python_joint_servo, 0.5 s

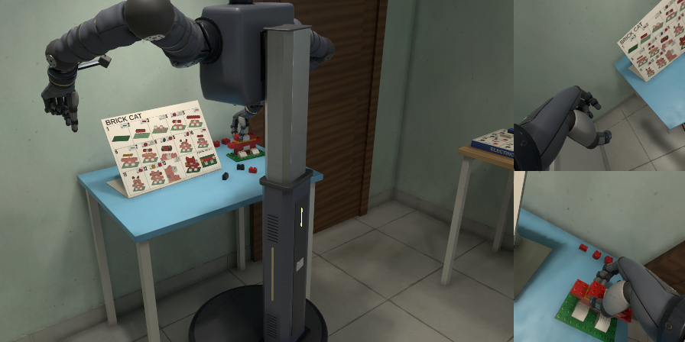R joints -20 73 -30 116 0 -41 100, 365 -386 94, 7 15 -99, 92 -40 0, 25, tips 15 25 124, 23 66 125, 6 65 125, -10 43 56, -22 42 51. L joints 62 129 -77 131 114 -37 -28, 291 449 373, 0 0 -100, -94 34 0, 31, tips 15 -15 124, 15 -78 125, 6 -43 74, -10 -40 66, -21 -40 59. Torso joints 829. Base. Camera -778 1125 722, 52 -76 -39, -82 -57 -1
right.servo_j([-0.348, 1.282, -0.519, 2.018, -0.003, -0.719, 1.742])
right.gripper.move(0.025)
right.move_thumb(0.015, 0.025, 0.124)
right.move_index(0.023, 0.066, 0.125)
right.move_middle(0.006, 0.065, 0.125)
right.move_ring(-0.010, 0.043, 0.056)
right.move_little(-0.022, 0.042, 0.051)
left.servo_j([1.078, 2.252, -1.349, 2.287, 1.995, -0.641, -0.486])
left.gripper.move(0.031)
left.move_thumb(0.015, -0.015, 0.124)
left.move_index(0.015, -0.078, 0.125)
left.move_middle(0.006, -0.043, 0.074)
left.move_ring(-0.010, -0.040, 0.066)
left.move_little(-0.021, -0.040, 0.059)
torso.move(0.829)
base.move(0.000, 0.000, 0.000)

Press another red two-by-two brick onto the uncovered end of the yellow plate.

right.servo_j([-0.325, 1.230, -0.538, 1.971, -0.012, -0.705, 1.709])
right.gripper.move(0.010)
right.move_thumb(0.019, 0.061, 0.109)
right.move_index(0.021, 0.046, 0.118)
right.move_middle(0.005, 0.048, 0.117)
right.move_little(-0.021, 0.041, 0.051)
left.servo_j([1.070, 2.243, -1.338, 2.287, 1.987, -0.640, -0.470])
